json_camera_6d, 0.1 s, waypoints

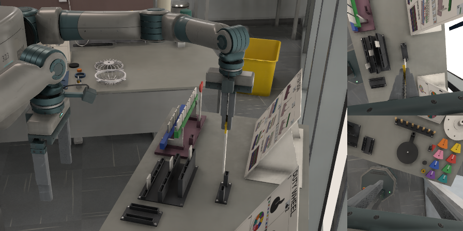R -255 131 1015, -2 89 46, -9 46 -88, 128. L 155 26 1359, -1 89 46, 97 13 -22, 5. Base. Camera 921, 2 -89 -46
{"right": {"position": [-0.255, 0.131, 1.015], "rotation": [0.996, 0.059, -0.071, -0.091, 0.459, -0.884], "gripper": 0.128}, "left": {"position": [0.155, 0.026, 1.359], "rotation": [0.258, -0.446, 0.857, 0.966, 0.128, -0.224], "gripper": 0.005}, "base": [0.000, 0.000, 0.000]}

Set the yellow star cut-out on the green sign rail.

{"right": {"position": [-0.255, 0.131, 1.015], "rotation": [0.996, 0.058, -0.072, -0.091, 0.458, -0.884], "gripper": 0.128}, "left": {"position": [0.123, -0.036, 1.473], "rotation": [0.253, -0.441, 0.861, 0.967, 0.134, -0.216], "gripper": 0.000}, "base": [0.000, 0.000, -0.001]}
